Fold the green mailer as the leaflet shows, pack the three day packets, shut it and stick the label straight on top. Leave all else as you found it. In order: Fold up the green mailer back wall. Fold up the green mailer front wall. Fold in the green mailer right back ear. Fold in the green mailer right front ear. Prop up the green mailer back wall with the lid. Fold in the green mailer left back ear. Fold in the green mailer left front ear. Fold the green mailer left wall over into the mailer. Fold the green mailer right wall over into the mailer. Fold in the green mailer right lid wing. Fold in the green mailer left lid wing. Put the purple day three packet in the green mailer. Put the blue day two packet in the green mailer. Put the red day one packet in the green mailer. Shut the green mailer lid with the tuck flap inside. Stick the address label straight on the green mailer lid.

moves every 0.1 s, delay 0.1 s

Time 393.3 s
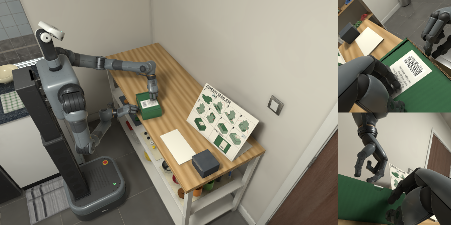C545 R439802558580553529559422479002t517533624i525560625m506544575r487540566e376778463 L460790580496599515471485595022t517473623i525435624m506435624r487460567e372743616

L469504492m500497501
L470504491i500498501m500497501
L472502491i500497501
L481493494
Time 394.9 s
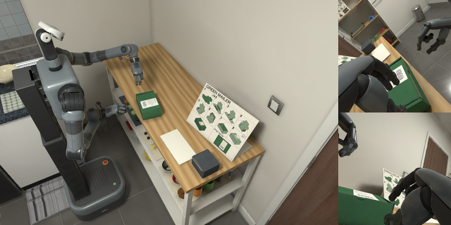C545 R420790548580553529559422479019t517522624i526571625m506544575r487540566e366774450 L437767601503600493463507593048t516485624i526421625m506420625r487460567e344744632

Rt500482500i501517500 L498497506t500517500i502483500m500483499
Rt500482500i501517500 Lt501516500i502484500m500483499
Rt500483500i501517500 Lt501517498i501487500m500483500
R500500500t500483498i501513500 Li501492499
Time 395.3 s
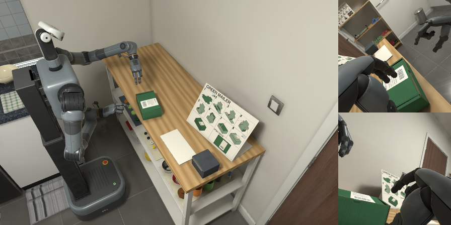C545 R419790547579553529560422479052t516500624i528593625m506544575r487540566e366773449 L436766602503600492463509592091t517507623i528400625m506399625r487460567e344744633

Rt500487498i501511499 Li501494499
Ri501507498 L499500499
R499500500 L499500499
hold
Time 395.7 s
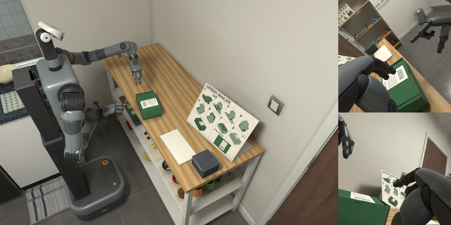C545 R418790547580553529559422479070t516487622i529603625m506544575r487540566e366773450 L436766602503600492463509592096t517513622i529394623m506393625r487460567e344744633

hold
hold
Rt501500500
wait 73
R499498498
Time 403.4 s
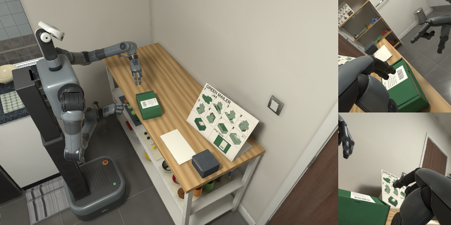C545 R418790547580553529559422479070t517487622i529603625m506544575r487540566e366773450 L436766602503600492463509592096t517513622i529394623m506393625r487460567e343744633

R493492485
R487486471
R484483465e491481466
R485483466
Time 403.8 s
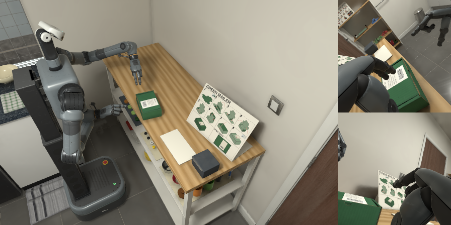C545 R414785537579553529560422480070t517487622i529603625m506544575r487540566e363768439 L436766602503600492463509592096t517513622i529394623m506393625r487460567e343744633

R491489479
hold
hold
hold
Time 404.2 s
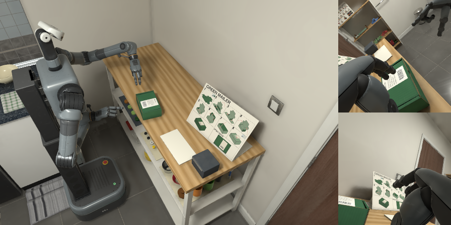C545 R411782532579553529560422480070t517487622i529603625m506544575r487540566e362765434 L436766602503600492463509592096t517513622i529394623m506393625r487460567e343744633

hold
hold
R500500499
R500501499
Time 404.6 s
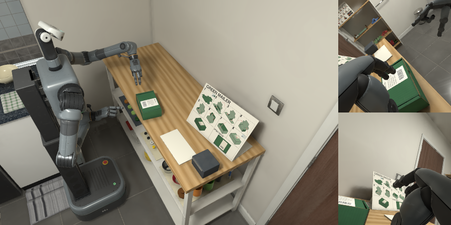C545 R411782532580553529559422479070t517487622i529603624m506544575r487540566e362765434 L436766602503600492463509592096t517513622i529394623m506393625r487460567e343744633

hold
hold
hold
hold
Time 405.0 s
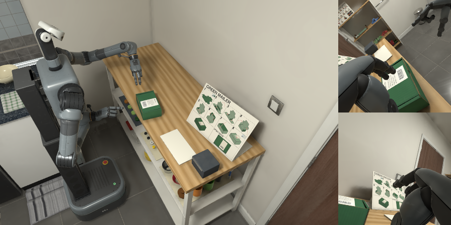C545 R411782532580553529559422479070t517487622i529603624m506544575r487540566e362765434 L436766602503600492463509592096t517513622i529394623m506393625r487460567e343744633

hold
hold
hold
hold
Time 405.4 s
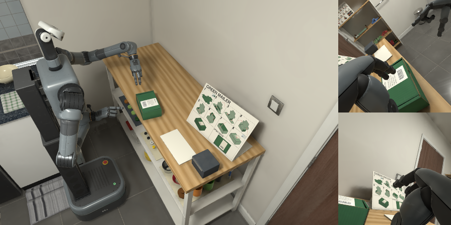C545 R411782532580553529559422479070t517487622i529603624m506544575r487540566e362765434 L436766602503600492463509592096t517513622i529394623m506393625r487460567e343744633

hold
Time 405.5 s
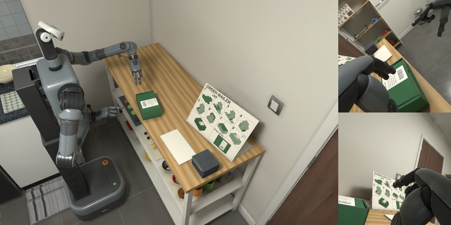C545 R411782532580553529559422479070t517487622i529603624m506544575r487540566e362765434 L436766602503600492463509592096t517513622i529394623m506393625r487460567e343744633

hold
hold
hold
hold
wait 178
done
